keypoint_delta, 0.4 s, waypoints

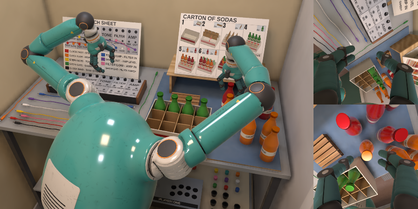R 308 757 1017, 7 100 7, 72 0 -69, 56, tips 0 -37 146, 12 36 147, -12 36 147. L -242 677 1129, 21 96 19, 69 -28 67, 49, tips 0 34 145, 12 -32 147, -12 -33 146. Base. Camera 955, -1 63 78, 100 2 0

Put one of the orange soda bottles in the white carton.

R500529500527500473473500525t500520500i500479500m500480500 L500500500503499503497501497t500500500i500500500m500500500 B500500500
